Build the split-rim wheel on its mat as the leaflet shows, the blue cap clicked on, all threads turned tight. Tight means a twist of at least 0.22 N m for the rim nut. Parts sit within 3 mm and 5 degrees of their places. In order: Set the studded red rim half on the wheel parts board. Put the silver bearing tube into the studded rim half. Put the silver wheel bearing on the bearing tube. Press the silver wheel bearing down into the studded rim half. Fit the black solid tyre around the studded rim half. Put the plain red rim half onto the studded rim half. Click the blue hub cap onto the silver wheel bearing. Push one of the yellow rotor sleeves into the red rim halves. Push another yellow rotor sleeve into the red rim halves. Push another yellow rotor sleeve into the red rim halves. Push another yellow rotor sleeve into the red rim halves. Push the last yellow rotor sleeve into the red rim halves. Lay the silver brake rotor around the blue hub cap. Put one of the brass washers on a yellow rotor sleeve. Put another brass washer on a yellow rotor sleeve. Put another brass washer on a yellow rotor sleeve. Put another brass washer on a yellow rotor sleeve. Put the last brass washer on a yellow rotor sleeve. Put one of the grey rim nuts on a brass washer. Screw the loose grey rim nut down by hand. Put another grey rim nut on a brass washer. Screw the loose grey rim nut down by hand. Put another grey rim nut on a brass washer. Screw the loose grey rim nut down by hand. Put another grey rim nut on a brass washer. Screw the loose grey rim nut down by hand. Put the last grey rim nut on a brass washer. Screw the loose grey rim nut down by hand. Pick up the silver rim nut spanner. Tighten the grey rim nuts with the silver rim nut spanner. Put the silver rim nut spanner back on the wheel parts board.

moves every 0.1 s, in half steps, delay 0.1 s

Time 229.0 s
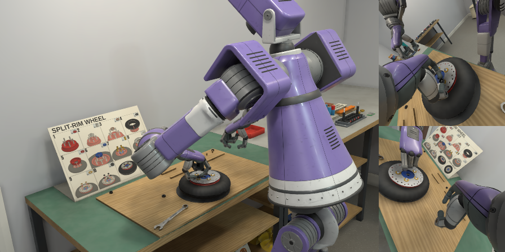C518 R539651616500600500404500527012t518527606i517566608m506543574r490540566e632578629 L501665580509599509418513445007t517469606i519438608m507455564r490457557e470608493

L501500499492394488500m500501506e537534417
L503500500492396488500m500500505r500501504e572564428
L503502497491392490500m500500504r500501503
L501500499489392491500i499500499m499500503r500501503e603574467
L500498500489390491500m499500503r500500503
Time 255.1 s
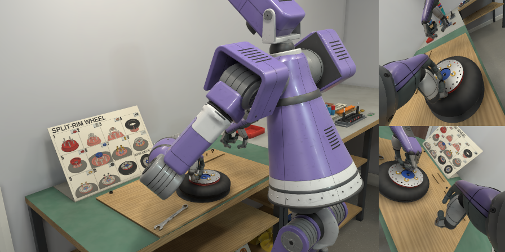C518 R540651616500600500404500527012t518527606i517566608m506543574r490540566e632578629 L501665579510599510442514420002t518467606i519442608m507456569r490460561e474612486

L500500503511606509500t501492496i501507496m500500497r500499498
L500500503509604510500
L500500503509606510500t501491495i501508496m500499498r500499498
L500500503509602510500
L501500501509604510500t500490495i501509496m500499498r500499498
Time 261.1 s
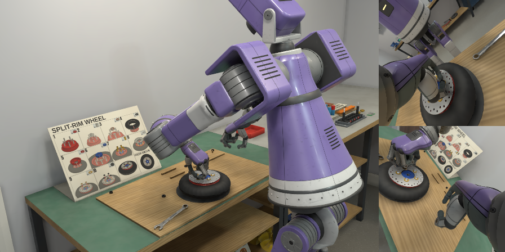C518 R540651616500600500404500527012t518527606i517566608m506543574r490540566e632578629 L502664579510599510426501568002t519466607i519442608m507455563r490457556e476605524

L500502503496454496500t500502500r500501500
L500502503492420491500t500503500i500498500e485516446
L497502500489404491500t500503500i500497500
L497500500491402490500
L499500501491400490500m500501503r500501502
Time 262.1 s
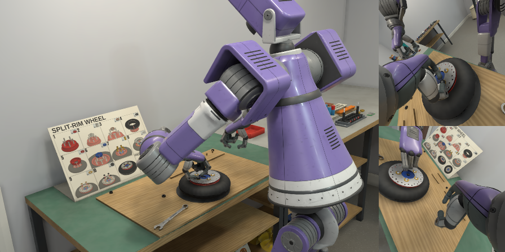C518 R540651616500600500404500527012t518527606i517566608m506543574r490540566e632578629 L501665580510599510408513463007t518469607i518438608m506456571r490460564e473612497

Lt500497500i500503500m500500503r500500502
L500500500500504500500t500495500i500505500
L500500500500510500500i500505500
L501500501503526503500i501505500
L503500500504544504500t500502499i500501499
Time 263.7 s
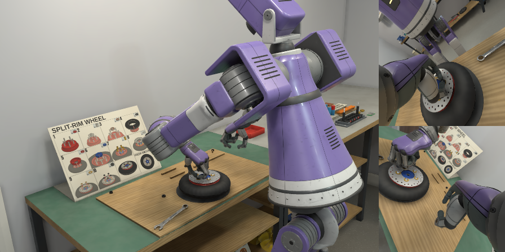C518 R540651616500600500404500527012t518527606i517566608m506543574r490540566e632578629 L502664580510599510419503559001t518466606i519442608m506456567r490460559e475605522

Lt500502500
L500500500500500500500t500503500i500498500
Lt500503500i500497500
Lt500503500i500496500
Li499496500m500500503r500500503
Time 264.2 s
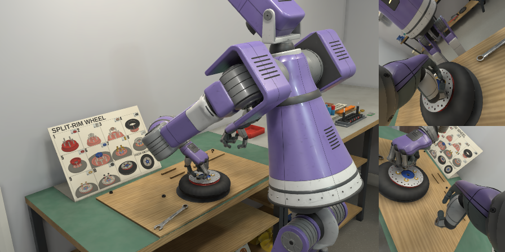C518 R539651616500600500404500527012t518527606i517566608m506543574r490540566e632578629 L502664579510599510419502559007t518469605i519438608m506456568r490460560e475605522

L500500500t500501501m500500504r500500504
Lm500500504r500500504
Li499500500m500500503r500500503
Lt499500500
L500496500
L500482500
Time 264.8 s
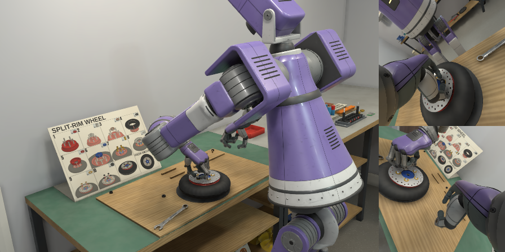C518 R539651616500600500404500527012t518527606i517566608m506543574r490540566e632578629 L502664579510599510419502559009t518470606i518436608m506457574r490460566e475605522

L499466499500496500500
L495468494500484500500
L489478488499474501500
L486488485499466501500
L484492485499462501500
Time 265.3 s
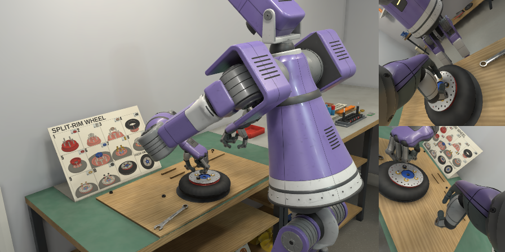C518 R539651616500600500404500527012t518527606i517566608m506543574r490540566e632578629 L500658578508599511412502548008t517470606i518436608m506457574r490460566e471604515

L485496484497462500500
L485498484497462500500
L485498484497462500500
L484496485499462501500
L484496485499462501500
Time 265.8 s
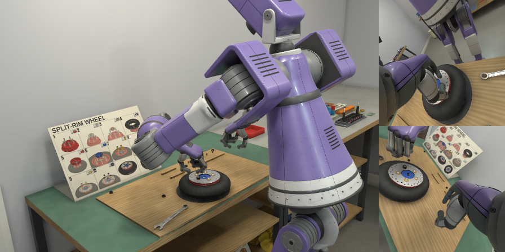C518 R539651616500600500404500527012t518527606i517566608m506543574r490540566e632578629 L496657574503599510401502514008t517470606i518436608m506457574r490460566e468605503

L486496485497462500500
L485496484497460500500
L484496485500462500500
L484496485499462499500
L485496484499462499500e495488456
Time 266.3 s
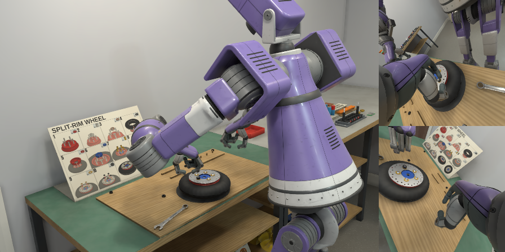C518 R539651616500600500404500527012t518527606i517566608m506543574r490540566e632578629 L492656570499600509402501479008t517470606i518436608m506457574r490460566e467604490

L485496484497462500500
L486498485497462500500
L485498487499460499500
L484496485499462499500
L484496485499464499500
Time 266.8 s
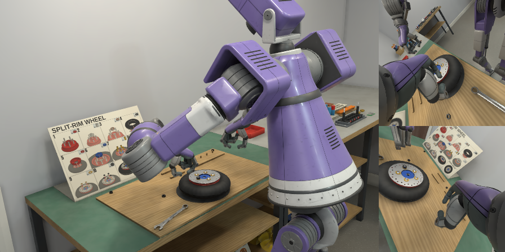C518 R539651616500600500404500527012t518527606i517566608m506543574r490540566e632578629 L488655566497600507416501446008t517470606i518436608m506457574r490460566e467601478

L484496485499462499500
L485496484499460499500
R499498499 L485496484499462499500
R488488492500496500500 L484496485499462499500
R472482485500492500500 L484496485499462499500
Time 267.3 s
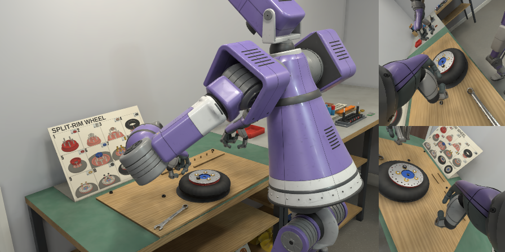C518 R539651616500600500404500527012t518527606i517566608m506543574r490540566e631578629 L483654562497600504440501420008t517470606i518436608m506457574r490460566e468598468

R447494470500484500500e446514518 L484496485499462499500
R424514456500476500500e417528519 L484496485499462499500
R407524447500470500500e397538516 L484496485499462499500
R405526444500470500500e394536508 L484496485499462499500
R406528442500470500500 L485498484499462499500
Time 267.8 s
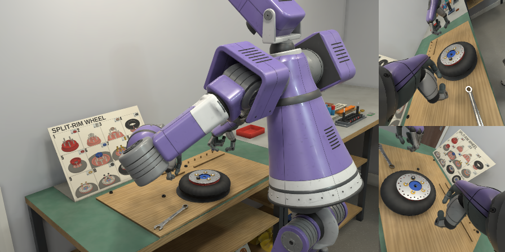C518 R521652605500600500400500508012t518527606i517566608m506543574r490540566e610586633 L479652558497600501471501404008t517470606i518436608m506457574r490460566e469595460

R403526442499468501500 L484496485499460499500
R403526442499468501500 L484496485500460497500
R405526444500470500500 L484496485500462497500
R403526442501470501500e388506473 L485496484500464497500
R403526442501470501500 L485496487500466497500
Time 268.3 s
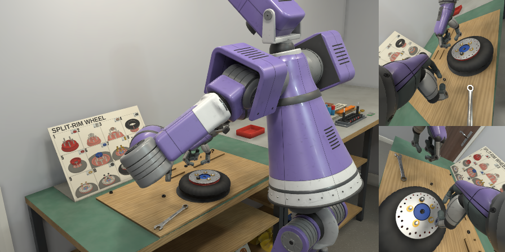C518 R496660590501600500402501479012t518527606i517566608m506543574r490540566e580591629 L475651554499600500507500400008t517470606i518436608m506457574r490460566e472593455

R402526444499470501500 L488498490500474500500
R405528444499470501500 L493498493500482500500
R414536451500472500500 L496498496500490500500
R431542460501478501500
R456546473500486503500
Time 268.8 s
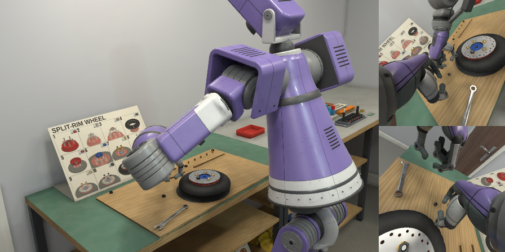C518 R472668576501600500411501454012t518527606i517566608m506543574r490540566e554593613 L473651551500600500524500403008t517470606i518436608m506457574r490460566e473593453

R482542489
R497526500500498500500 L501500501
hold
hold
hold
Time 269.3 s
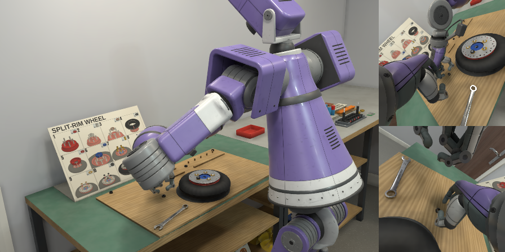C518 R467675573500600500414500450012t518527606i517566608m506543574r490540566e551596608 L473651551500600500524500403008t517470606i518436608m506457574r490460566e473593453

R501512501500504500500
R501522501500508500500
R500526500
R499522501
R500514500
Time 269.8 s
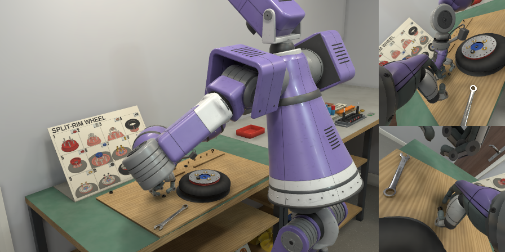C518 R468679574500600500412500453012t518527606i517566608m506543574r490540566e551599606 L473651551500600500524500403008t517470606i518436608m506457574r490460566e473593453

hold
hold
Rt499503500i500497500
Rt500505500i501495500
hold
Rt500503500i501495500
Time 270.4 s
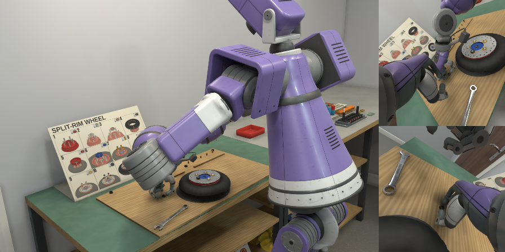C518 R468680574500600500412500453006t518531607i518562608m506543574r490540566e551599606 L473651551500600500524500403008t517470606i518436608m506457574r490460566e473593453

Ri500495500
Rt500501500i500495500
Rt500502500i500495500
Rt500499499i500499499
R500502500t500502498i500498498m500500499r500500499
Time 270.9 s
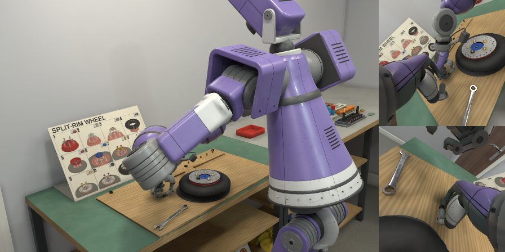C518 R468680574500600500412500453003t517533607i518558608m506543574r490540566e551599606 L473651551500600500524500403008t517470606i518436608m506457574r490460566e473593453

Rt501503498i501497498m500500497r500500497
R500498500
R500488500t500503499i501496499m500500497r500500497
R500474500m500500497r500500497e498478515
R506456503500498500500i500495498m500500497
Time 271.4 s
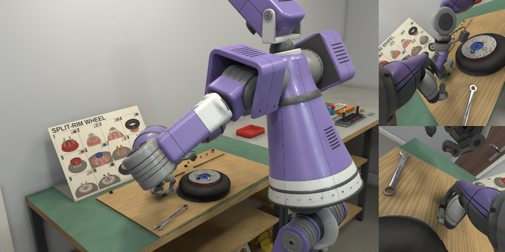C518 R468677574500600500412500453002t518534606i519558608m506543570r490540562e551597608 L473651551500600500524500403008t517470606i518436608m506457574r490460566e473593453

R515442508500494500500t500503499m500500497r500500497
R540436520500484500500
R567438531500474500500m500500497r500501498
R586454543500468500500
R594472546499464499500
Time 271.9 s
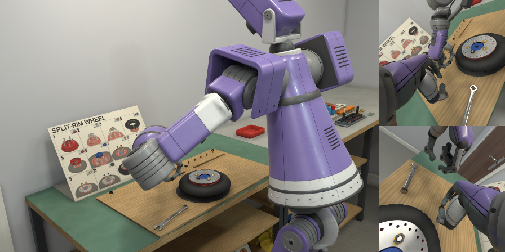C518 R480663580499600501421500439002t518534606i518557608m506543565r490541558e562588622 L473651551500600500524500403008t517470606i518436608m506457574r490460566e473593453

R600482546499460499500m500501499r500501499e579484547
R599484545499460499500e576484538
R590488542499464499500e571490530
R579494539499468499500e561494522
R554510526499480499500
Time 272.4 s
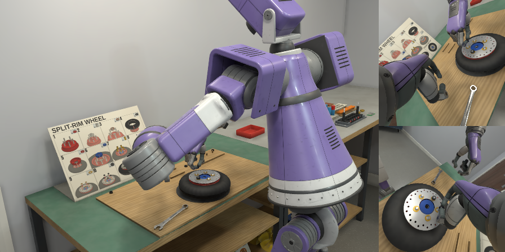C518 R504659591499600500445500417002t518534606i518557608m506544564r490542557e582585631 L473651551500600500524500403008t517470606i518436608m506457574r490460566e473593453

R525522512499490499500
R508522503
hold
R499500501501500499500
hold
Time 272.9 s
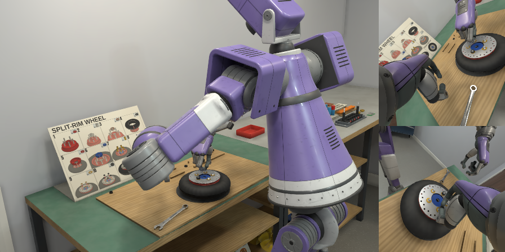C518 R508662593500600500449500414002t518534606i518557608m506544564r490542557e584587631 L473651551500600500524500403008t517470606i518436608m506457574r490460566e473593453

hold
hold
Re509516495
Re515532489
R501502499e518542484
Re516540482
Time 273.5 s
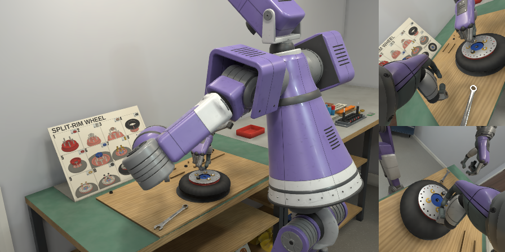C518 R508662593500600500449500414002t518534606i518557608m506544564r490542557e586592629 L473651551500600500524500403008t517470606i518436608m506457574r490460566e473593453

Re515538484
hold
hold
R499498501
hold
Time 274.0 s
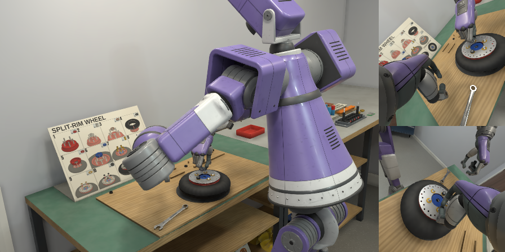C518 R508662593500600500449500414002t518534606i518557608m506544564r490542557e587597627 L473651551500600500524500403008t517470606i518436608m506457574r490460566e473593453

hold
R499504499
R500508497
R501510499
R500510500
hold
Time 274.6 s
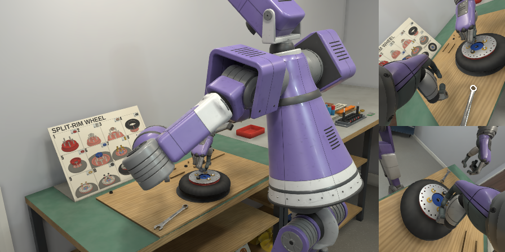C518 R508664593500600500449500414002t518534606i518557608m506544564r490542557e587598627 L473651551500600500524500403008t517470606i518436608m506457574r490460566e473593453

hold
hold
R500500500500524500500t500505497i502493496
R500502500500550500500t500507497i502492495r499501499
R500502500500574500500m500501499e557528488
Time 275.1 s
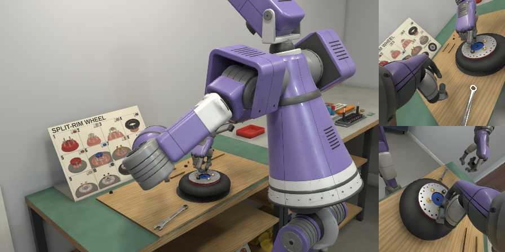C518 R507664593501600500434501425002t518534606i519557608m506544564r490542557e591598627 L473651551500600500524500403008t517470606i518436608m506457574r490460566e473593453

R501502499500592500500e570568460
R501502501501602501500e566582442
R501502501501606501500
R501502501501606501500
R501502501501608501500
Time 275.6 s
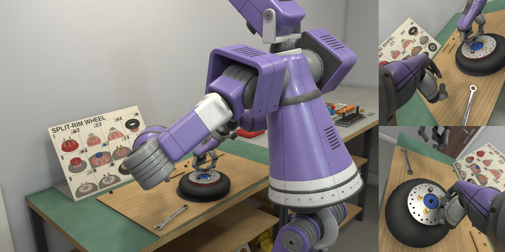C518 R508664593500600500400500505002t517534606i519557608m506545563r489543556e604616614 L473651551500600500524500403008t517470606i518436608m506457574r490460566e473593453

R501502501500606500500
R501502501500606500500
R501502501501608499500
R501502501501600499500e438542413
R501500499501566499500
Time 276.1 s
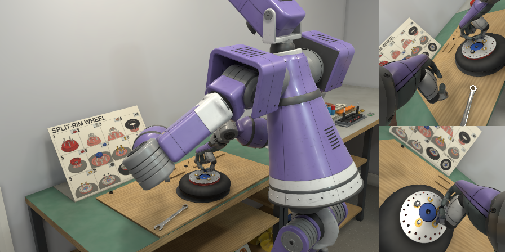C518 R509664593499600499445501583002t517533607i519557608m506545563r489543556e595631591 L473651551500600500524500403008t517470606i518436608m506457574r490460566e473593453

hold
R500502500
R500502500501500499500
hold
hold
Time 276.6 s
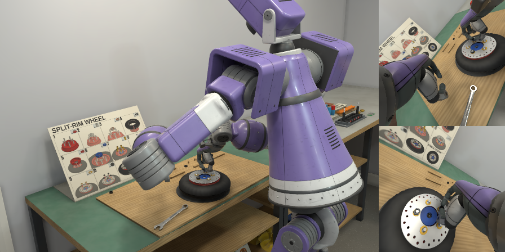C518 R509664593500600500454500589002t517534607i519557608m506545563r489543556e593632588 L473651551500600500524500403008t517470606i518436608m506457574r490460566e473593453

R500502500497500500500t502506497i501494496
R500502500493500501500t500502499i500498499
R500504500483500502500t500499500i500501500
R500506500476492503500t500498500
R501504501483456505500t500497500i500502500
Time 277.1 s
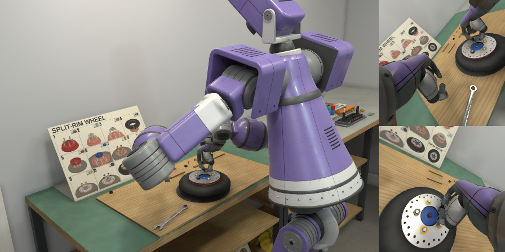C518 R509665593498599489452509588004t517533606i519558608m506545563r489543556e594632589 L473651551500600500524500403008t517470606i518436608m506457574r490460566e473593453

R500502503494416511500t500497500i500503500e561466572
R499498501501394516500
R499498501502392517500
R497500500502388517500t500501500i499502500m500499504r500499503
R497500500501388516500m500500506r500499505
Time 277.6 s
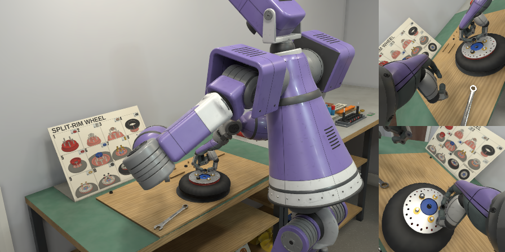C518 R508665593499599487402501517008t517530606i519561608m506545564r489543557e607619609 L473651551500600500524500403008t517470606i518436608m506457574r490460566e473593453

R499498501499398514500m500500506r500499505
R497498503499402514500t501501500m500500506r501499505e465440559
R499498501501402516500m500499505r501499505
R499498501501400516500
R496498498501396516500
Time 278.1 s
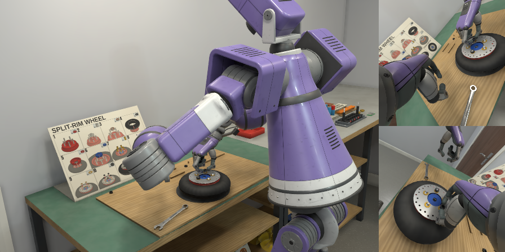C518 R508665593498599487426490434007t518531606i518563608m506544573r490541565e597607622 L473651551500600500524500403008t517470606i518436608m506457574r490460566e473593453

R497498497501392516500m500500501
R499498496501388516500
R500498497502388514500
R500500497502388514500
R500500497502390514500e396464473
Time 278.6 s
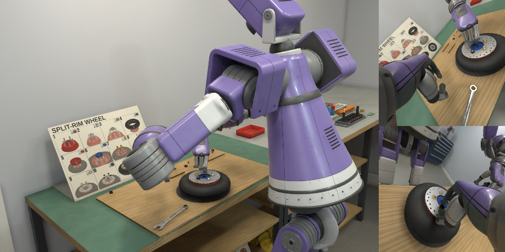C518 R508665592497599485516486402007t518532606i518563608m506544574r490541566e572604617 L473651551500600500524500403008t517470606i518436608m506457574r490460566e473593453

R501500499504412510500
R501498501504456504500
hold
hold
hold
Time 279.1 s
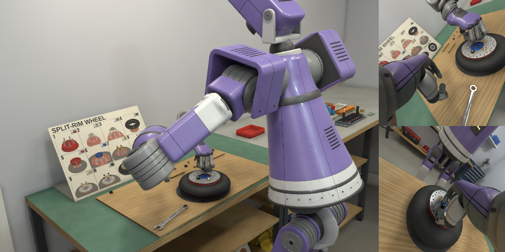C518 R508664592498599486553489416007t518532606i518563608m506544574r490541566e562600614 L473651551500600500524500403008t517470606i518436608m506457574r490460566e473593453

R499502499500504500500t500505500i500495500
R500502500500510500500
R501500501500526497500i500495500
R501500501499544493500t500498499i500499499
R499500501499568490500t501502498i501496497m500500499r500500499
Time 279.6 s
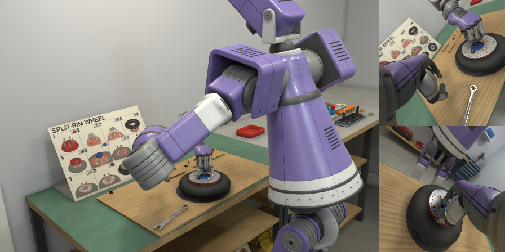C518 R508664592498599486537488408002t517534607i518559609m506544574r490541566e566601616 L473651551500600500524500403008t517470606i518436608m506457574r490460566e473593453

R500502503499590487500t501506496i501493495m500500497r500500497e581518529
R500500503498602486500t502509496i502491496
R500500503496606487500t501508496m500500497r500500497
R501500504496608487500t501509496m500500497r500500497
R503500503498606486500m500500497e594500514
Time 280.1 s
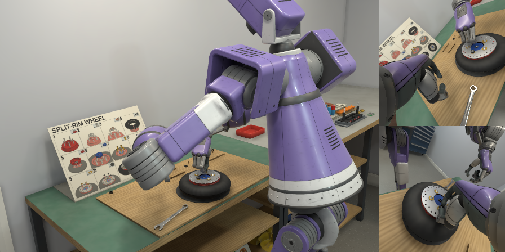C518 R507665593498599487450487414002t518534606i519558608m506544570r490541562e589606622 L473651551500600500524500403008t517470606i518436608m506457574r490460566e473593453

R503500500498604486500i501491495m500500497r500500497e582504503
R501500499496602487500m500500497e573536473
R503502497496600487500m500500497r500501497e563566442
R504502499499600487500
R503502500501604486500m500500497e524566426
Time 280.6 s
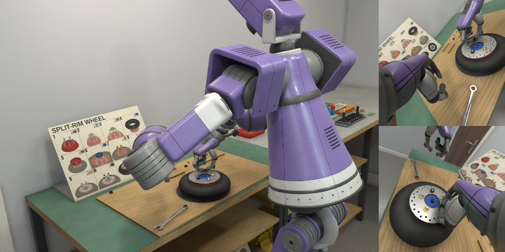C518 R508665593499599486401497489001t518534606i519558608m506544566r490542557e606615614 L473651551500600500524500403008t517470606i518436608m506457574r490460566e473593453

R501502499498606486500r499501498
R503502497498606486500
R503500497499606484500t501509495m500501499r500501499
R502502496499608484500
R502502496499604484500e425534422
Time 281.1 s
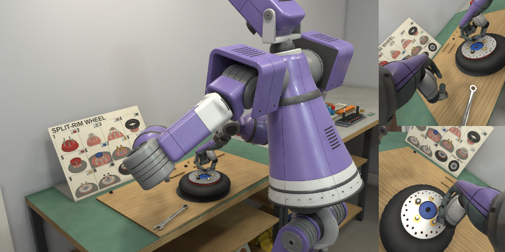C518 R509665593497599485434509575002t518534606i519558608m506545563r490543556e600631591 L473651551500600500524500403008t517470606i518436608m506457574r490460566e473593453

R502500496500572489500
R499500496502530493500
hold
hold
Rt501508496i501492496
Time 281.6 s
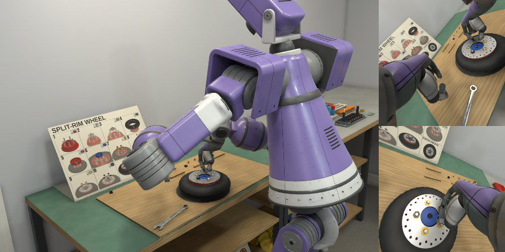C518 R509664593497599486463512592002t518534606i519558608m506545563r490543556e593633585 L473651551500600500524500403008t517470606i518436608m506457574r490460566e473593453

Rt500503499i500497499
Rt500499500i500501500
R499502499
R499502499t500497500i500502500
Ri500503500
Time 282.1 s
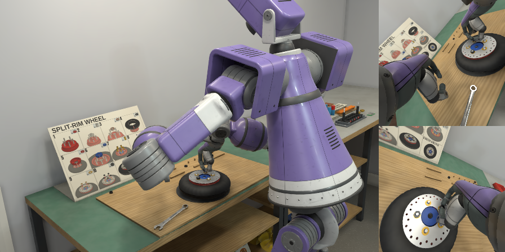C518 R509665593498599486462512592004t517533606i518559608m506545563r490543556e592633585 L473651551500600500524500403008t517470606i518436608m506457574r490460566e473593453

Rt500497500i500502500
Rt500499500i500502500m500499504r500499503
Rm500498507r500499505
Rm500498508r500499505
R500500500499496501500t500501500m500500506r500499506
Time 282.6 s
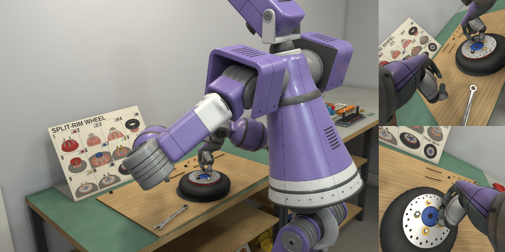C518 R509665593498599486462512592006t517531606i518562608m506543569r490542560e592633585 L473651551500600500524500403008t517470606i518436608m506457574r490460566e473593453

R499500501500464506500m500501504r500499505e530488535
R499500501502422511500m500501503r500499504
R500500503502396514500
R501502501501388516500
R499500501501388516500
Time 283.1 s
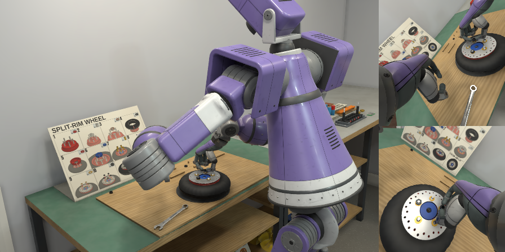C518 R509665593499599486412506548006t517532606i518562608m506544574r490540565e605626601 L473651551500600500524500403008t517470606i518436608m506457574r490460566e473593453

R497498500501390516500
R499498501499394517500
R499498501498402515500e477434570
R497498503499404514500
R497498503501406516500
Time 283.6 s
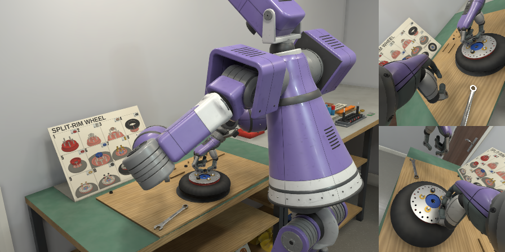C518 R508665593499599487409493458006t517532606i518562608m506544574r490540566e602610620 L473651551500600500524500403008t517470606i518436608m506457574r490460566e473593453

R497498500501402516500
R497498497501396516500
R497498497501394516500
R497498497501390516500
R500500497502390514500
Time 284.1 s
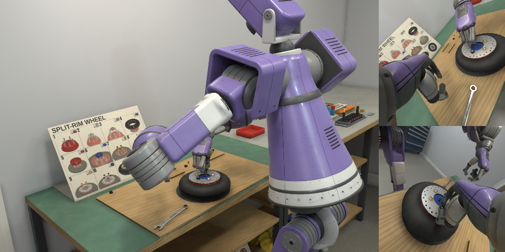C518 R508665592497599486481485403006t517532606i518562608m506544574r490540566e581607619 L473651551500600500524500403008t517470606i518436608m506457574r490460566e473593453

R500500497504388513500e392466477
R501498499504402513500
R500498500504442507500
R501500501501480501500
hold
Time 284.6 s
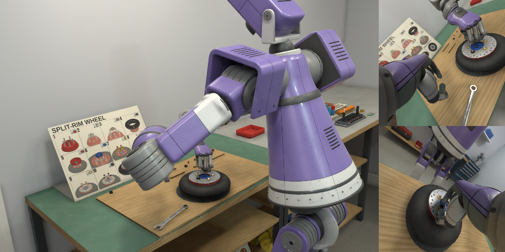C518 R508664592498599486546488412006t517532606i518562608m506544574r490540566e564601615 L473651551500600500524500403008t517470606i518436608m506457574r490460566e473593453

hold
R500502500501504499500t500504500i500496499
R499502499501510499500i500495500
R500500500500524497500t500504500i500495500
R500500500500542494500t500498500i500500499e535504517
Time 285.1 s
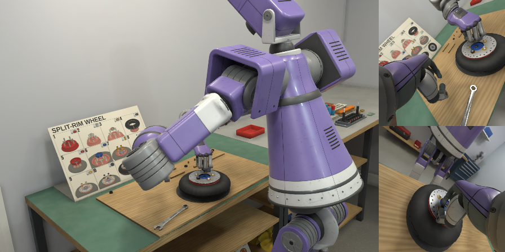C518 R508664592498599486538488408002t517534607i518559608m506544574r490540566e565602616 L473651551500600500524500403008t517470606i518436608m506457574r490460566e473593453

R500502503499568490500t500502498i500497498m500500499
R500502503499592487500t501506496i501494496m500500497r500500497
R501502504498604486500t501509496i501492496
R501502504496604487500m500500497r500500497e600514520
R503502503496602487500t502509496i502492497m500500497r500500497
